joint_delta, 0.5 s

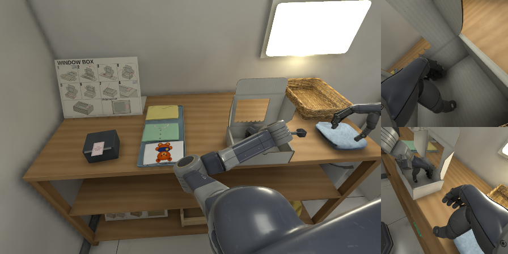R joints 65 63 -43 96 92 -100 -7, 440 -275 941, -13 32 -94, 81 57 8, 60, tips 15 9 125, 21 84 125, 5 84 126, -13 85 122, -28 87 109. L joints 13 61 -75 94 19 -88 67, 535 -18 802, 13 -2 -99, -99 3 -13, 64, tips 15 -7 124, 21 -86 125, 4 -86 125, -13 -87 122, -28 -89 109. Torso joints 435. Base. Camera -25 299 1400, 76 -3 -65, -6 -100 -2

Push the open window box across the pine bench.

R499500500499500500500501t500500500i500500500r500500500 L503497496497497506499499t500499500i500500500m499498500r500500500l500500500 B518500500
